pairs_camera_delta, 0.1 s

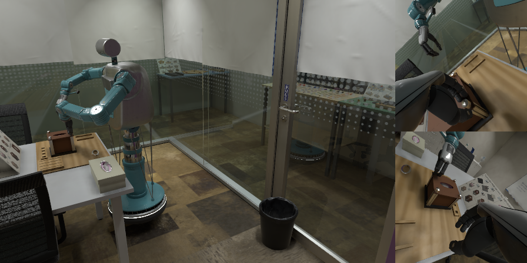R -993 -132 2100, 2 94 34, -27 33 -91, 30, tips 15 25 124, 24 69 126, 7 70 125. L -833 8 1856, 5 94 34, 50 27 -82, 26, tips 14 -25 125, 24 -67 126, 6 -66 125. Base. Camera 1517, -2 -94 -34

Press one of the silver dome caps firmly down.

R: grip=+1 thumb thumb_x=+0 thumb_y=+0 thumb_z=+0 | L: position x=+0 y=+0 z=+0 grip=+4 thumb thumb_x=+1 thumb_y=+1 thumb_z=+0 index index_x=+0 index_y=-3 index_z=+0 middle middle_x=+0 middle_y=-2 middle_z=+0
